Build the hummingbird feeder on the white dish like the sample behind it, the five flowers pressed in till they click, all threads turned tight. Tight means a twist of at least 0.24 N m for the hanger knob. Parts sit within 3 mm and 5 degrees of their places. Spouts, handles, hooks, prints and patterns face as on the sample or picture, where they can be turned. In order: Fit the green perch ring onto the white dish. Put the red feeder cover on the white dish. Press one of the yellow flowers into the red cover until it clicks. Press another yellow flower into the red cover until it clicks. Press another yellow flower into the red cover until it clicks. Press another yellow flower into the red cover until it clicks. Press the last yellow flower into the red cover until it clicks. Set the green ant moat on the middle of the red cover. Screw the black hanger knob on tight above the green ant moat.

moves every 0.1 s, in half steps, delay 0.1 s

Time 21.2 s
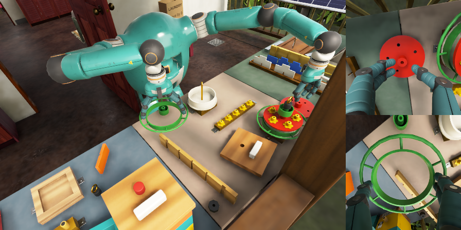C545 R483627384500600499599500514126t500425645i512572647m488572647e409579388 L622648410500600500411500455033t500526645i512476646m488476646e597590481

R566480580
R566480580500500500500e574472506
R564480577
R564480577
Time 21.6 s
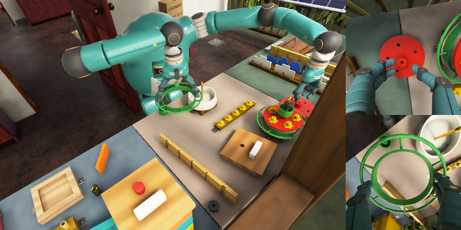C545 R498623401500600498599500514126t500425645i512572647m488572647e425574389 L622648410500600500411500455033t500526645i512476646m488476646e597590481

R566482578502500500500
R566486578
R564504577e578486525
R559528571e572494524
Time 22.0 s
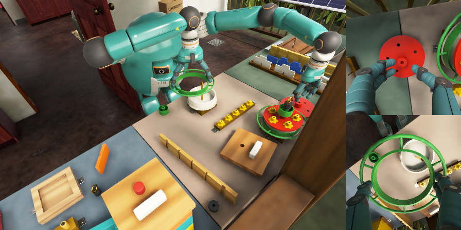C545 R512621418500600499599500514126t500425645i512572647m488572647e442570393 L622648410500600500411500455033t500526645i512476646m488476646e598590481

R545556553
R529576533
R512576515
R502558504
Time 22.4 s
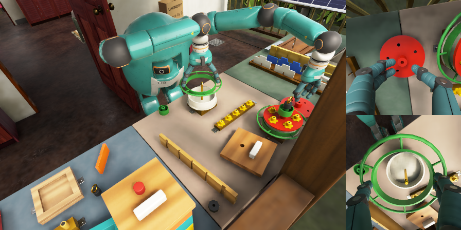C545 R519635426500600499599500514126t500425645i512572647m488572647e452575394 L622648410500600500411500455033t500526645i512476646m488476646e598590481

R500530500
hold
R500500502
hold
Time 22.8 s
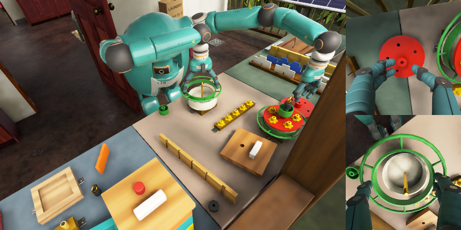C545 R519639427500600499599500514126t500425645i512572647m488572647e452578393 L622648410500600500411500455033t500526645i512476646m488476646e598590481

hold
hold
R506510499
R510520499
R508526499
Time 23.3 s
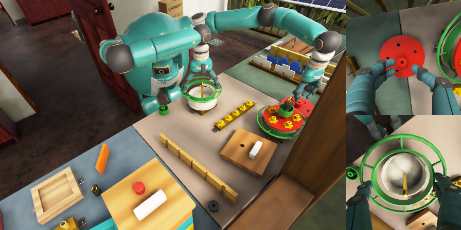C545 R520641427500600499599500514126t500425645i512572647m488572647e453579393 L622648410500600500411500455033t500526645i512476646m488476646e598590481

R502528500
R500528500
R500528500e504504500
R500526500e504504500
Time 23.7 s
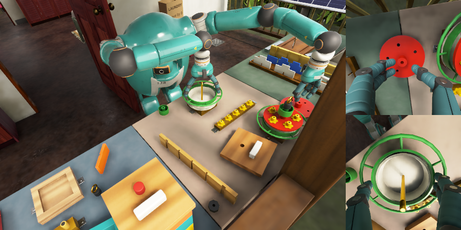C545 R520647427500600499599500514126t500425645i512572647m488572647e454581393 L622648410500600500411500455033t500526645i512476646m488476646e598590481

R500524500e502508498
R500516500e504512498
hold
R500500500
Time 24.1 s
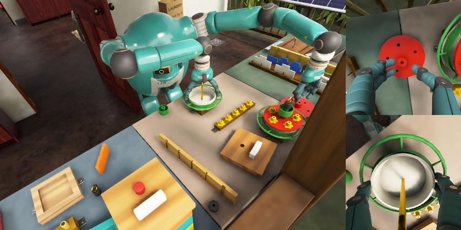C545 R520650427500600499599500514126t500425645i512572647m488572647e454583393 L622648410500600500411500455033t500526645i512476646m488476646e598590481

Rt500508503i500495502m500496502
Rt500499500i500501500m500501500
hold
Rm500502500
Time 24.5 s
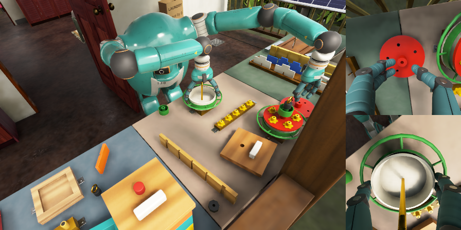C545 R520650427500600499599500514126t500424645i512574647m488573647e454583393 L622648410500600500411500455033t500526645i512476646m488476646e598590481

Rt500499500i500501500
hold
Rt500498499m500501500
Rt500497498m500502499
Rt500498499
Rt500498499
Rt500499499i500501499
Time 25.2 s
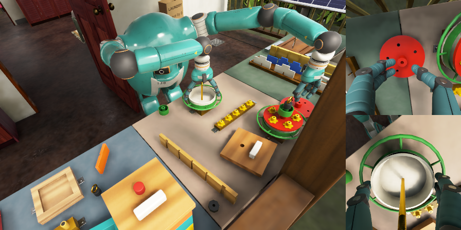C545 R520650427500600499599500514126t500423645i512574647m488575647e454583393 L622648410500600500411500455033t500526645i512476646m488476646e598590481

hold
Rt500500499
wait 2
R500492500t500501501
R500484500
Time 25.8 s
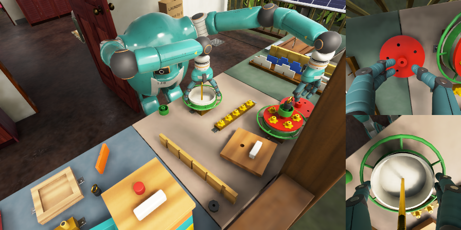C545 R520650427500600499599500514126t500424644i512575646m488575647e454583393 L622648410500600500411500455033t500526645i512476646m488476646e598590481

R500474500
R500468500t500501501m500501499
R500478500t500501501
R500492500m500499500
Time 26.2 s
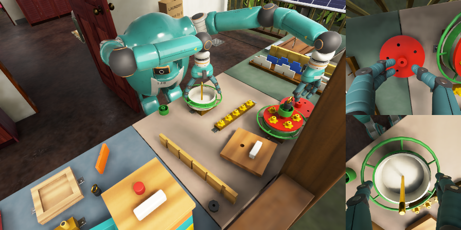C545 R520644427500600499599500514126t500425646i512575646m488576646e454580393 L622648410500600500411500455033t500526645i512476646m488476646e598590481

Rt500499499
hold
hold
R498478498500496500500t500502500i500497500m500496500 L500514502
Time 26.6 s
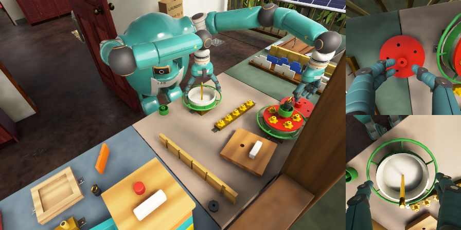C545 R520644427500600499599500514126t500425645i512575646m488576646e454580393 L622648410500600500411500455033t500526645i512476646m488476646e598590481

R496454498498490500500t500511501i500489501m500488501 L502528502
R491428491498484500500t500513500i500487500m500487500 L502536502
R484416482500478502500t500511500i500488500m500488500e473460505 L500536502
R467416466500474502500t500508500i500489500m500489500 L498528500
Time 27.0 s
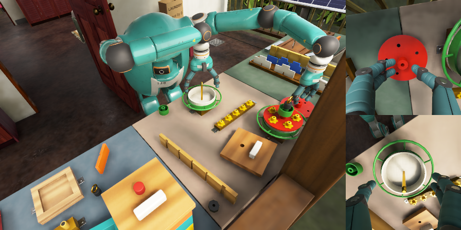C545 R519633425500600498597500523110t500436646i512563647m488563647e450574394 L622654410500600500411500455033t500526645i512476646m488476646e598593481

R453428453500472500500t500506500i500488500m500488500 L500518500
R438454439500472500500t500505500i500488500m500488500 L500510500
R431476430500474500500t500505500i500489500m500489500
R428496426500476502500t500507500i500488500m500488500e416512481
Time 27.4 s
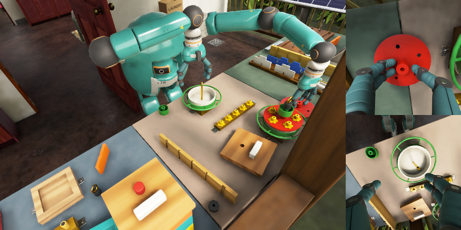C545 R508619414501600498590500543089t500443646i512550647m488550647e435573390 L622657410500600500411500455033t500526645i512476646m488476646e599594481

R430510426500478502500t500508500i500488500m500488500
R430516426500480502500t500509500i500488500m500488500
R428518426498480500500t500509500i500488500m500488500
R427520428498480500500t500509500i500488500m500488500
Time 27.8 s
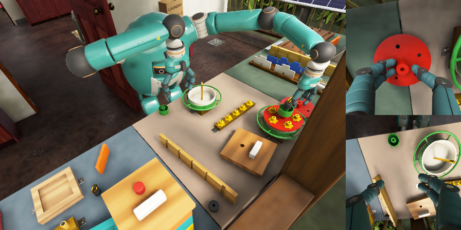C545 R492621398500600499583501556067t500452646i512536647m488536647e417578387 L622657410500600500411500455033t500526645i512476646m488476646e599594481

R427520428500480502500t500509500i500495500m500495500
R429520428500480502500t500511500i500495500m500495500e431514509
R430518426500480500500t500512500i500496500m500496500
R430516426498480500500i500499500m500499500
